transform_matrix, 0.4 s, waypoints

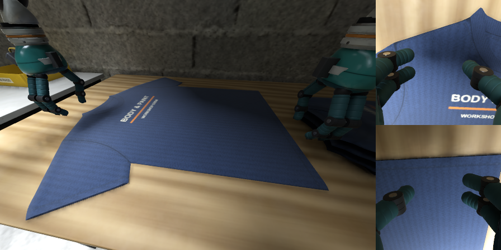R 442 -244 83, 0 0 -100, -100 7 0, 54, tips 0 -36 145, 12 35 146, -12 35 146. L 489 375 79, -1 0 -100, 100 -7 -1, 54, tips 0 36 146, 12 -35 147, -12 -35 147. Base. Head 5 38. Camera 194 7 254, 79 7 -61, 9 -100 0
right matrix: -0.066 -0.998 0.000 0.442 -0.998 0.066 0.005 -0.244 -0.005 0.000 -1.000 0.083; gripper: 0.054; thumb: 0.000 -0.036 0.145; index: 0.012 0.035 0.146; middle: -0.012 0.035 0.146
left matrix: 0.074 0.997 -0.006 0.489 0.997 -0.074 0.001 0.375 0.000 -0.006 -1.000 0.079; gripper: 0.054; thumb: 0.000 0.036 0.146; index: 0.012 -0.035 0.147; middle: -0.012 -0.035 0.147
base: 0.000 0.000 0.000
head: 0.085 0.662

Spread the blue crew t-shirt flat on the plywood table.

right matrix: -0.066 -0.998 0.001 0.442 -0.998 0.066 0.005 -0.243 -0.005 -0.001 -1.000 0.017; gripper: 0.055; thumb: 0.000 -0.037 0.145
left matrix: 0.077 0.997 -0.006 0.488 0.997 -0.077 0.003 0.374 0.002 -0.006 -1.000 0.017; index: 0.012 -0.035 0.146; middle: -0.012 -0.034 0.146
head: 0.082 0.662
